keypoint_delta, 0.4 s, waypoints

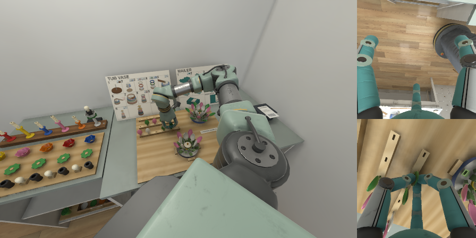R -44 545 494, 15 98 12, 23 8 -97, 3, tips 0 -11 146, 7 6 145, -7 5 145. L -620 272 -7, 0 100 0, 63 0 78, 142, tips 0 82 147, 71 -41 147, -71 -41 147. Base. Head -51 45. Camera 612, 0 70 71, 100 0 0

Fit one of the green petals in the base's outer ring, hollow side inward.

R511469504490503490491501500t500512493i488491491m511491492 L500500499500500501499500501 B500500500
